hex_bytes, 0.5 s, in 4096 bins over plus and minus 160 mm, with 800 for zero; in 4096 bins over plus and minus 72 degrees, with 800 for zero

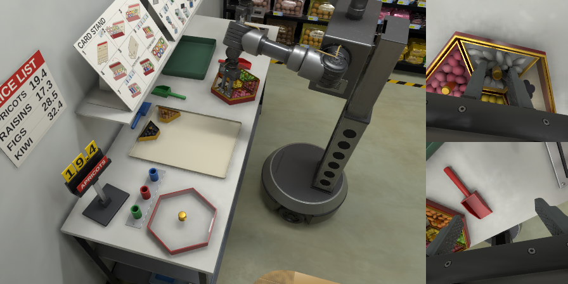R 164 983 1631, 0 100 0, 56 0 83, 110. L 63 1133 1282, -17 97 -18, -70 1 72, 32. Base. Camera 1186, 0 78 63, 100 1 0

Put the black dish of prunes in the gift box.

800800800800800800000B638476AE7D880484E9E2800800800
